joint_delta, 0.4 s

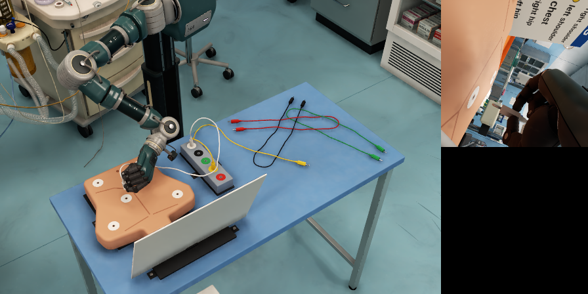R joints 93 85 -135 115 8 -100 56, 329 -579 123, -43 -83 -34, 89 -46 1, 1, tips 18 35 106, 18 57 108, 7 46 62, -10 44 56, -22 42 50. Torso joints 765. Base. Camera 1289 -1212 1340, -48 54 -69, 76 66 -1

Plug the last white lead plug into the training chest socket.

R400443537451503477523499t500511495i502489494m500500500r500500500l500500499
